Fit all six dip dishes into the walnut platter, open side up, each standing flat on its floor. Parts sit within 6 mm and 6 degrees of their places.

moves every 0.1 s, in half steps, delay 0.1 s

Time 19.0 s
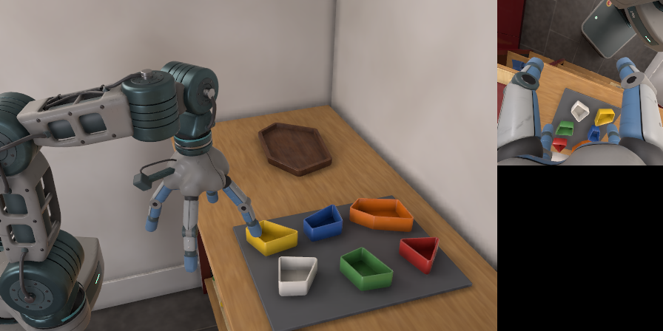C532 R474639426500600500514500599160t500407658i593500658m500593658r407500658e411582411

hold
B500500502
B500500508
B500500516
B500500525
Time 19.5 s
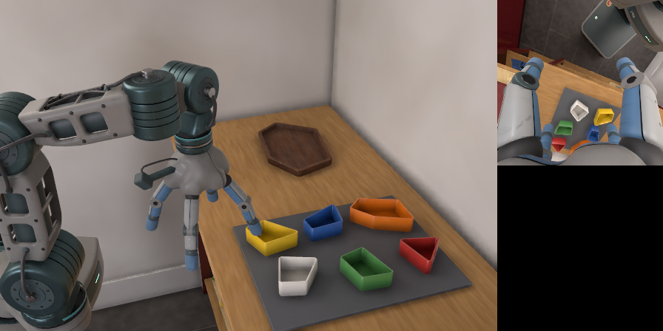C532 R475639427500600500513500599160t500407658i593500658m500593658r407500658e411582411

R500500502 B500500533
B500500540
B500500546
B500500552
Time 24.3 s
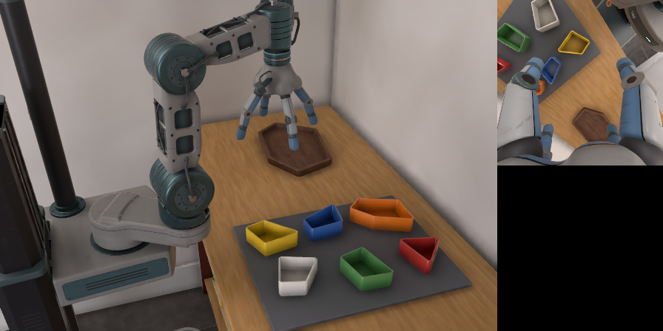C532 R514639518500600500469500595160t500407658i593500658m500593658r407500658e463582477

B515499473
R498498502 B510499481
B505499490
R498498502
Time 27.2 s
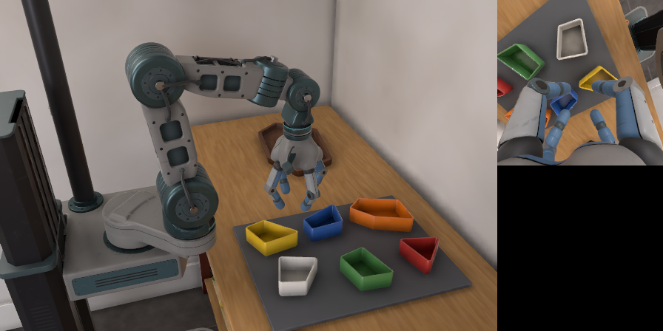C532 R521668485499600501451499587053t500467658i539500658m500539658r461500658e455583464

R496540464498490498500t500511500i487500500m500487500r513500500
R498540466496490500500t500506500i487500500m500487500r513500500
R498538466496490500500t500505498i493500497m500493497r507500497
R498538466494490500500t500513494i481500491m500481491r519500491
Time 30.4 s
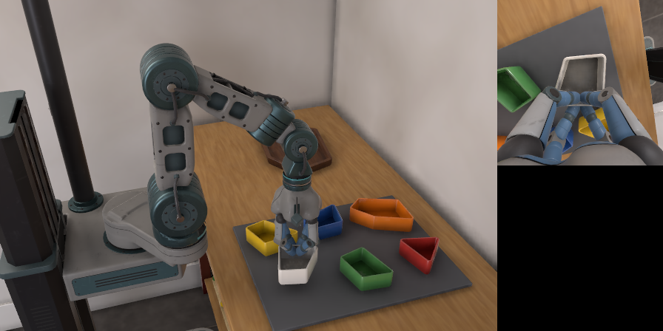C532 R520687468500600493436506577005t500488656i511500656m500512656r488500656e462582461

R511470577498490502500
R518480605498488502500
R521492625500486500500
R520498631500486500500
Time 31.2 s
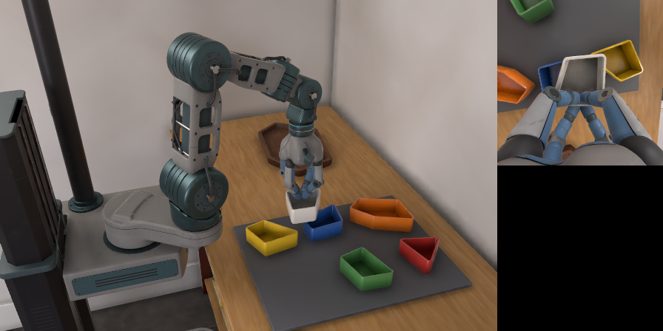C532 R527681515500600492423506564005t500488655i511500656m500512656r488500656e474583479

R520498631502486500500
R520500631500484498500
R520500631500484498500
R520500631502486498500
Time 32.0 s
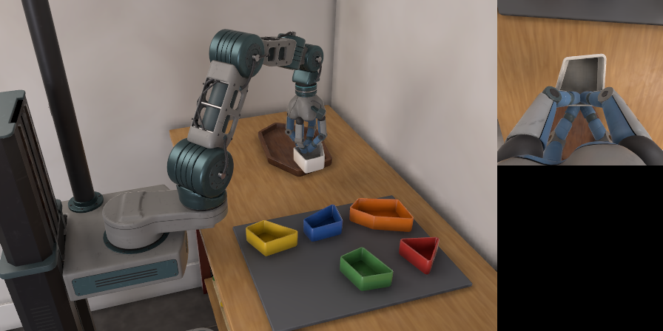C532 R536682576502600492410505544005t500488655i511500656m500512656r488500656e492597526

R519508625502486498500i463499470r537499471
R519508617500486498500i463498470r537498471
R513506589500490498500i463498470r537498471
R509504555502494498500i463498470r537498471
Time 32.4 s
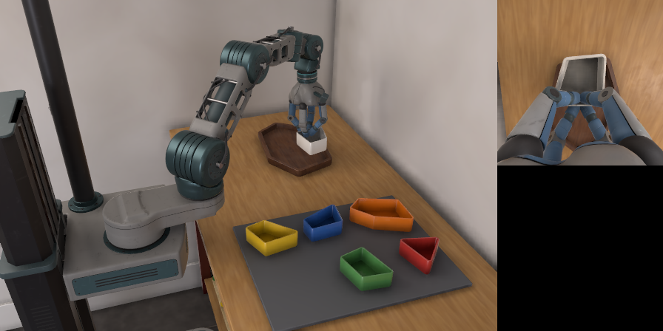C532 R539683598502600492407505536005t500488655i511500656m500512656r488500656e494608544

R507500522i463498470r537498471
Ri463498470r537498471
Ri463498470r537498471
Rt500522485i463498470r537498471
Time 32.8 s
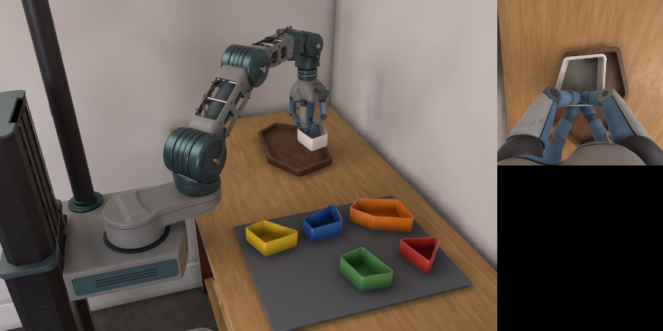C532 R540684603503600493406505534005t500488655i511500656m500512656r488500656e494613552

R500498500i463498470r537498471
Ri463498470r537498471
R500504500i463498470r537498471
R500512500i463498470r537498471
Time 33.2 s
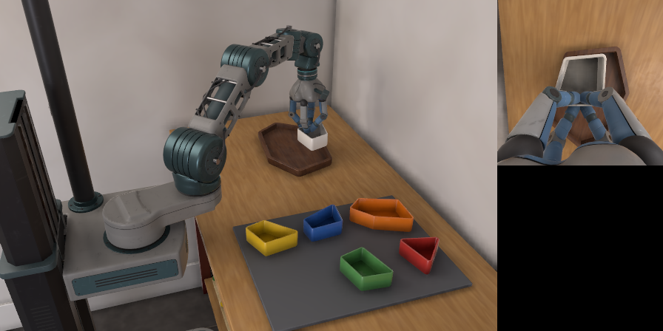C532 R541684603503600493406505534005t500488655i511500656m500512656r488500656e494613552

R500520500i463498470r537498471
R500528500500498502500i463498470r537498471
R500534500i463498470r537498471
R502534500500500500500i463498470r537498471
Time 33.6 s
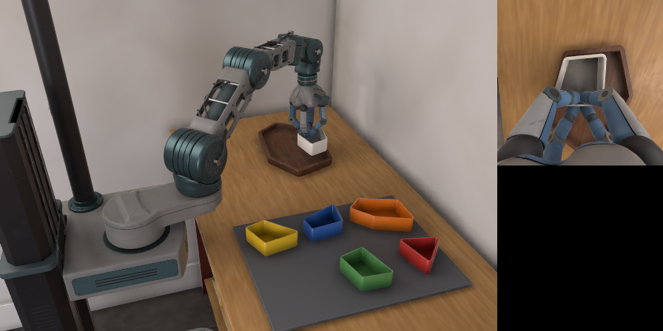C532 R541689603502600493406504534005t500488655i511500656m500512656r488500656e495614552

R500532500i463498470r537497471
R500526500i463497469r537497471
R500522498i463497469r537497471
R500514498i463497469r537497471
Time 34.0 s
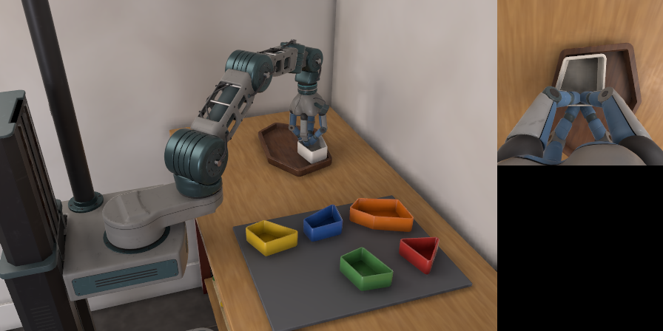C532 R541696603502600493406505534005t500488655i511500656m500512656r488500656e497616552

R502508498i463497470r537497471
R504504498i463497470r537497471
R504502498i463497469m500465473r537497471
Ri463497469r537497471
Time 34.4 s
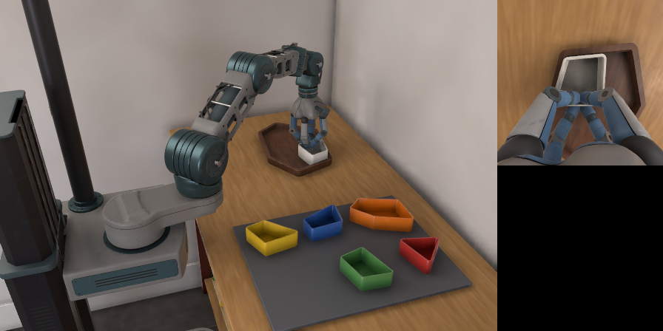C532 R541698603502600493406504534005t500488655i511500656m500512656r488500656e498617551

Ri463497469r537497471
R500500500i463497469r537497471
Ri463497469r537497471
Rt500512493i479498487m500481488r520498487
R500498500t500501500i500500501m500501500r499500500
Rt500498500i502500500m500502500r498500500
Rt500496500i504500500m500504500r496500500
Rt500496499i504500499
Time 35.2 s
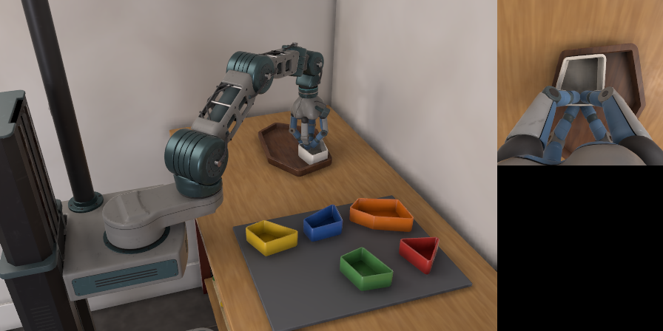C532 R541698603502600493406505534010t500486656i514500657m500515657r485500657e497617551

hold
Rm500502500r498500500
R500494498t500501500m500501500r499500500
R500482498t500499501i502500500m500501500r498500500
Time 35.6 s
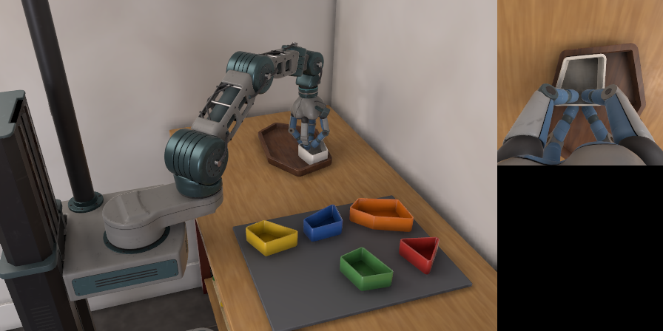C532 R541698603502600493406505534016t500483655i517500657m500518657r483500657e497617552

R498468500t500498501i503500500m500502500r498500500
R498454500
R503452490500506500500t500498501i502500501m500502501
R510458473502516500500r499500501
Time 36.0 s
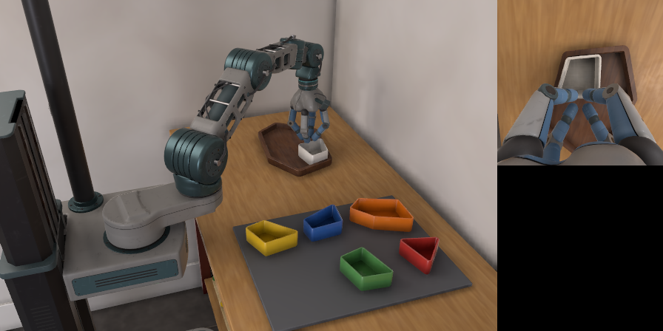C532 R541690603503600493406505534019t500481656i519500657m500519657r481500657e496615551

R521470443502534498500t500499501e511476445
R531478412504554496500e517466415
R539488388508568498500e520454397
R543494376508574498500e518456395
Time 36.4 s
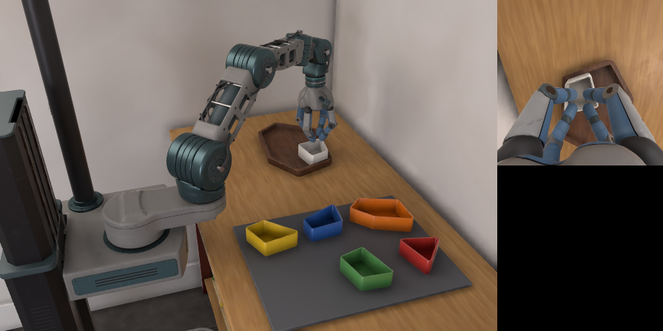C532 R546684588503600495421505561021t500480657i520500657m500520658r480500658e498609540

R544498374508576500500
R544498374508578500500
R544500372508578502500
R544500372508578502500
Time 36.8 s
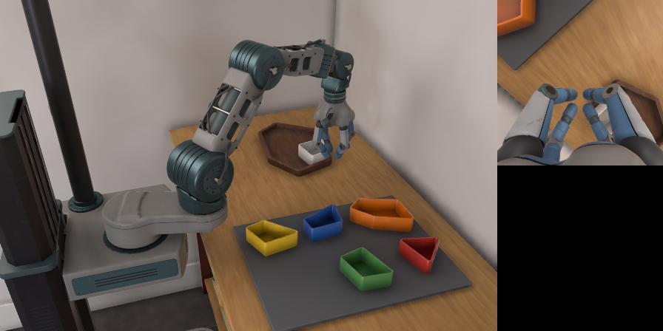C532 R556684562503600500467500594021t500480657i520500658m500520658r480500658e501600518

R544500372508578502500
R544502374508576504500
R544508374508576504500
R544512374508578504500
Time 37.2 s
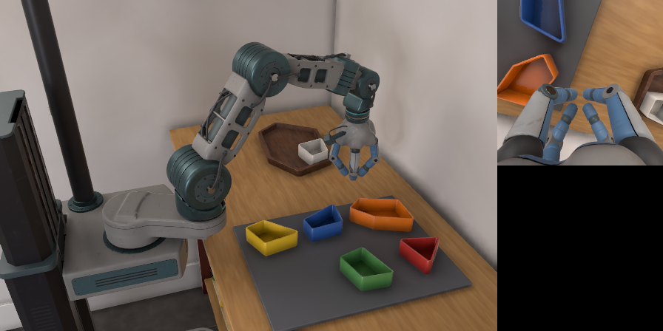C532 R565684535502600505524494597021t500480657i520500658m500520658r480500658e503596501

R541514376508576506500
R539516380508572506500
R536514400506560506500
R524508431504542504500
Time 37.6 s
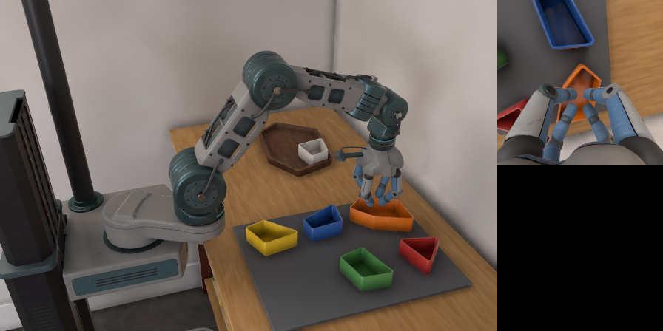C532 R575688506501599511575492566021t500480657i520500658m500520658r480500658e508597484

R512504463502524502500
R505500486
hold
hold
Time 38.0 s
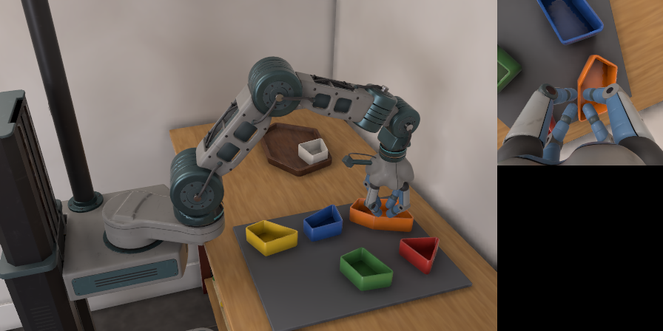C532 R576688501502599511582492557021t500480657i520500658m500520658r480500658e509598482

hold
R500500500500500500500
R500502500
R500512500
R500524500
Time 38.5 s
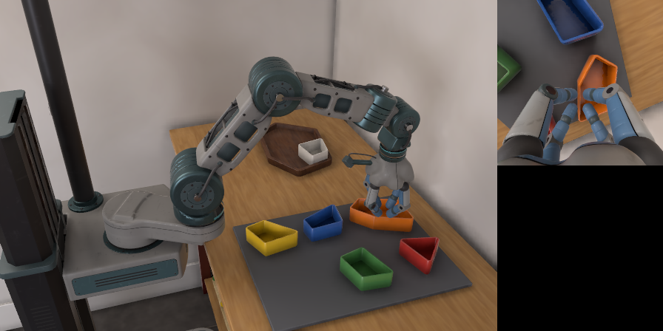C532 R577688502502599511582492557021t500480657i520500658m500520658r480500658e509598482

R500534500
R500536500t500505500i495500500m500495500r506500500
R500528500
R500518500t500505500i495500500m500495500r506500500
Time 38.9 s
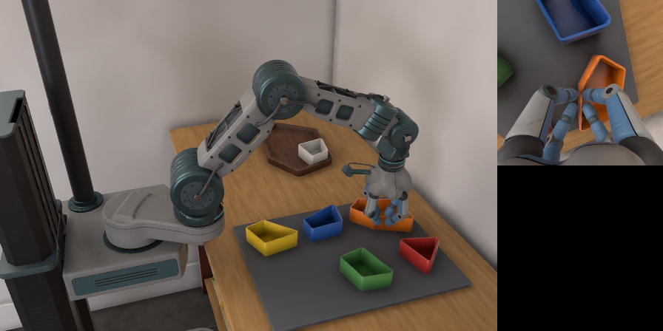C532 R577696502501599511582492557015t500483658i518500658m500517658r483500658e512600482

R500508500t500505500i500500499m500495500r506500500
Rt500505500i501500500m500500499r506500500
R500502500t500501499i497500499m500498499r503500499
Rt500510494i481500491m500482490r517500490
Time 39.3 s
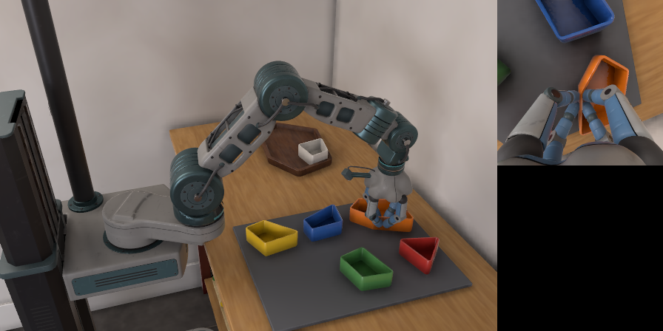C532 R577697502502599511582492557010t500487658i517500658m500516658r487500659e512601482

Rt500519487i467500479m500467479r530500478
Rt500525482i460500469m500460469r539500467
R500498500i462500470r538500468
R500486500t500523484i463500471m500463470r537500469
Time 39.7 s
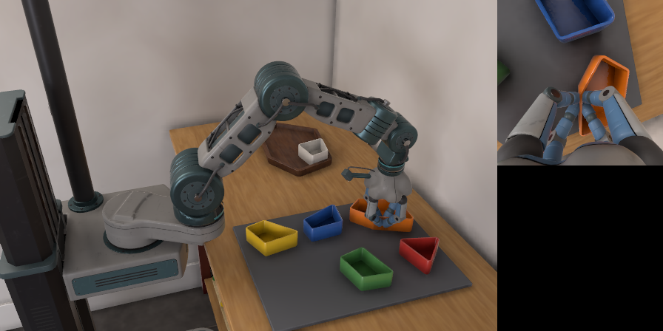C532 R577697502502599511582492557005t500489656i513500656m500513657r489500657e512601483

R500470500
R500454500
R498442502
R493444516500506500500
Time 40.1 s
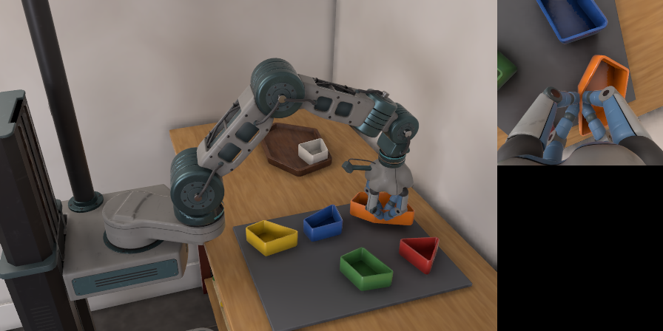C532 R576691502502599511582492557004t500489655i513500656m500513657r489500657e511599482

R486456535500512500500
R474470567500522500500
R462480592502530500500e470482538
R455488608502534500500e469484546
